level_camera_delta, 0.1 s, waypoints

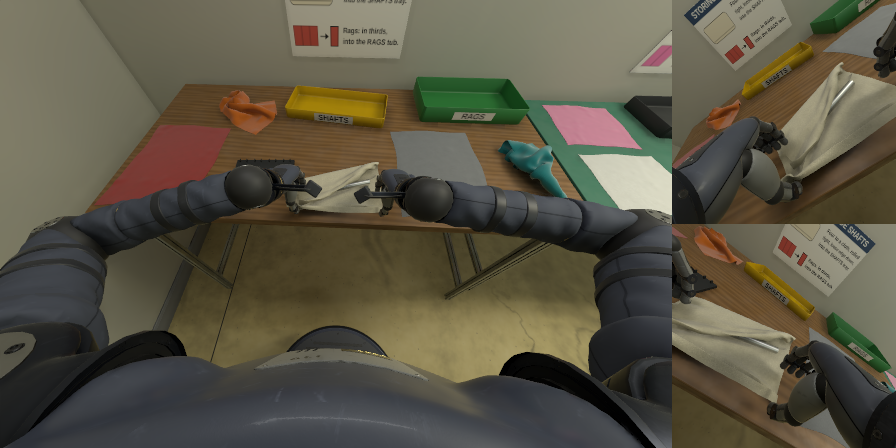R 117 461 360, -9 98 16, 0 -16 99, 54, tips 15 12 125, 21 81 126, 4 82 125, -13 82 122, -28 85 109. L -99 462 373, 10 99 12, -10 13 -99, 58, tips 15 -8 124, 21 -81 125, 4 -81 125, -13 -82 121, -28 -85 110. Base. Head 3 58. Camera 1351, 0 85 53, 100 0 0

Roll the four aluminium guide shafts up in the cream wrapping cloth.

R501484515500500500504t500497500i500501500m500501500r500502500l500501500 L501484514499500500505t499502500i500499500m500498500r500499500l500500500 B500500500 E501498
